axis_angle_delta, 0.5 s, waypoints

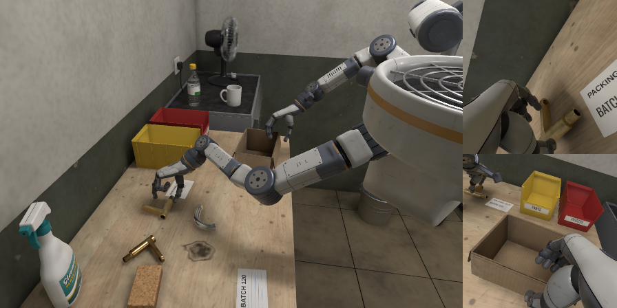R 496 15 1029, -21 33 -92, 79 61 4, 44, tips 15 17 125, 21 76 125, 4 76 125, -12 77 122, -28 79 109. L 513 500 948, -19 37 -91, -70 -70 -14, 32, tips 15 -14 124, 15 -79 125, 6 -44 74, -10 -40 67, -21 -39 60. Camera -211 789 1587, 67 -52 -53, -60 -80 2

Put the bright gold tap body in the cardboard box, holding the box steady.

right position: -0.2 -0.3 -3.7; rotation: -0.42 0.80 -0.42 1.1; gripper: 4.4; thumb: 0.0 0.0 0.0; index: 0.0 0.0 0.0; middle: 0.0 0.0 0.0; ring: 0.0 0.0 0.0; little: 0.0 0.0 0.0
left position: -0.4 -0.2 -3.4; gripper: 3.2; thumb: 0.0 0.0 0.0; index: 0.1 -0.1 0.0; middle: 0.0 0.0 -0.1; ring: 0.0 -0.1 -0.1; little: 0.0 -0.1 -0.1
